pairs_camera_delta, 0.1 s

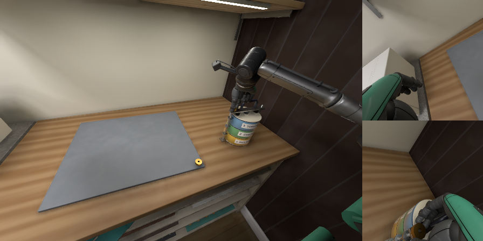R 226 -56 541, -6 80 60, 56 -47 68, 22, tips 15 27 125, 24 65 125, 7 64 125, -9 42 56, -22 42 51. L -445 30 166, -6 81 59, 52 53 -67, 96, tips 15 12 123, 21 -106 124, 4 -106 125, -13 -107 122, -28 -104 102. Base. Camera 460, 5 -80 -59

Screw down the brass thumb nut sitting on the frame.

R: position x=+1 y=+0 z=+0 rotation rx=+0.4 ry=-12.9 rz=-9.5 grip=+2 thumb thumb_x=+0 thumb_y=-1 thumb_z=+0 index index_x=+0 index_y=+2 index_z=+0 middle middle_x=+0 middle_y=+2 middle_z=+0 ring ring_x=+0 ring_y=+0 ring_z=+0 little little_x=+1 little_y=+0 little_z=+0 | L: position x=+0 y=+0 z=+0 rotation rx=+0.0 ry=+0.1 rz=+0.0 | base forward=+0 left=+0 turn_left=+0.0
